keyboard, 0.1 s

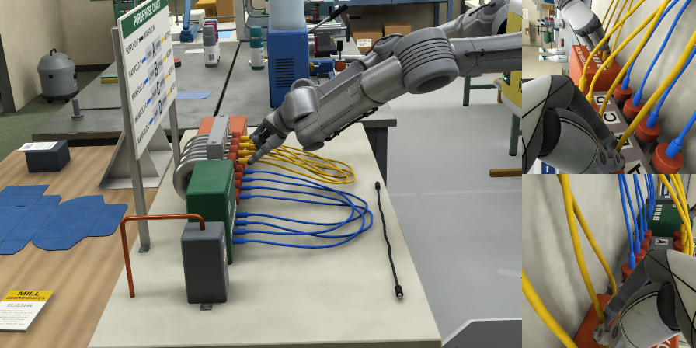R -45 674 1873, -77 64 4, -2 4 -100, 0, tips 17 41 135, 18 59 137, 7 47 76, -11 44 67. L -52 573 1544, -70 71 0, -5 -4 -100, 0, tips 17 -40 135, 19 -58 136, 6 -47 76, -11 -44 68. Base. Camera 724, -2 37 93, 100 5 0

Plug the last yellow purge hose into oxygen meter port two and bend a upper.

R> a1 s1 thumb 0 1 -1 index 0 -1 -1 L> thumb 0 -1 0 index 0 2 -1 middle 0 0 -1
